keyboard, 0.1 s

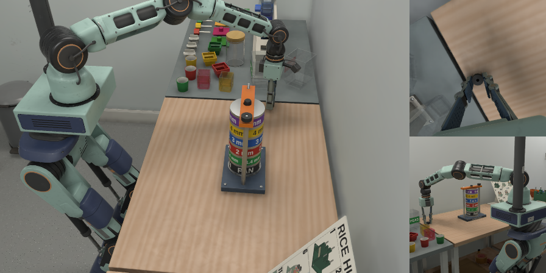R 227 909 1304, 0 100 0, -28 0 -96, 28. Base. Camera 934, -1 64 77, 100 2 0

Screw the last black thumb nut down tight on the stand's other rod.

> a3 r15 s8 q3 x27
